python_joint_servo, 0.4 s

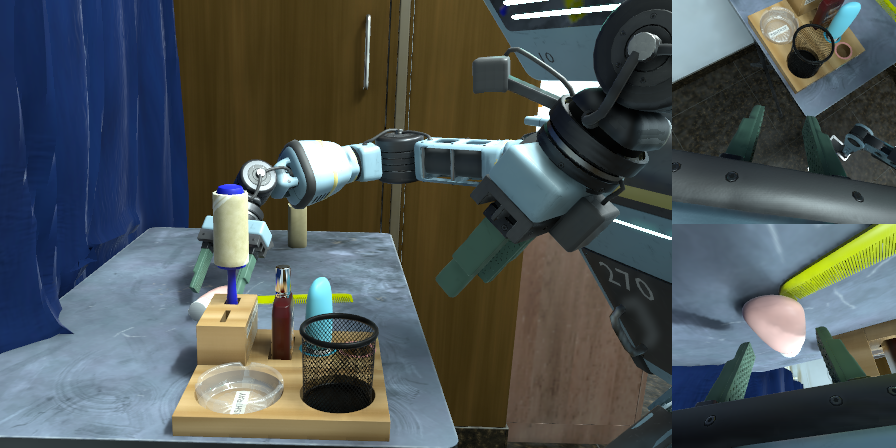R joints 123 64 -94 80 -54 52 -57, 643 -358 37, 38 60 -71, -85 53 -1, 65. L joints 143 61 -79 122 108 -71 5, 479 173 225, 30 -51 -80, -86 -51 0, 42. Torso joints 249. Base. Camera 712 589 373, -26 -94 -24, -96 27 3
right.servo_j([2.144, 1.117, -1.636, 1.395, -0.941, 0.909, -0.991])
right.gripper.move(0.065)
left.servo_j([2.488, 1.073, -1.372, 2.133, 1.877, -1.232, 0.090])
left.gripper.move(0.042)
torso.move(0.249)
base.move(0.000, 0.000, 0.000)

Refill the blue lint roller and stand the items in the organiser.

right.servo_j([2.101, 1.107, -1.633, 1.386, -0.936, 0.876, -1.018])
